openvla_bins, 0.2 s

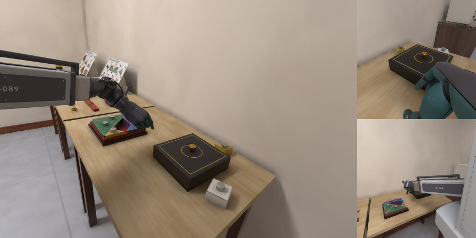R -141 26 763, 22 61 76, 81 32 -49, 23, tips 15 18 122, 15 77 123, 6 36 87, -9 32 79, -19 32 70. Base. Camera 448, 11 -91 -40

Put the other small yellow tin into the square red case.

166 134 126 130 109 120 65 128 128 128 128 128 128 128 128 128 128 128 128 128 128 128 128 128 128
